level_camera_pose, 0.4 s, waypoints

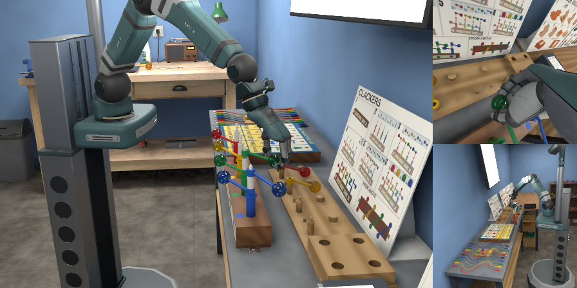R 136 386 1011, 0 97 23, 57 19 -80, 26, tips 16 25 124, 24 66 125, 6 66 125. Base. Camera 541, -1 32 95, 100 2 0
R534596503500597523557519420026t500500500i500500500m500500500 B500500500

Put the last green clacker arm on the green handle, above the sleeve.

R534597503500597523557519420011t501525492i498487496m499486495
